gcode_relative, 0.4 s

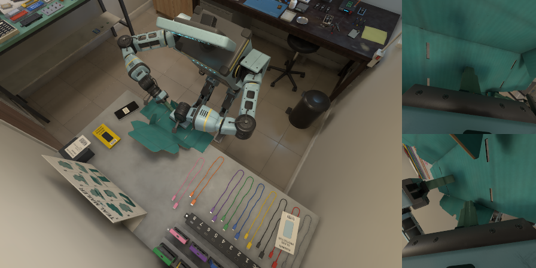R 436 -42 887, -3 75 -66, 4 -66 -75, 0. L 489 52 865, 3 -26 -96, 7 -96 26, 0. Base. Camera 840 504 1883, -34 -27 -90, -61 79 -1

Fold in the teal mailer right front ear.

T1 G91 G1 X20.6 Y-33.3 Z13.6 A0.0 B0.0 C0.0 S0.3
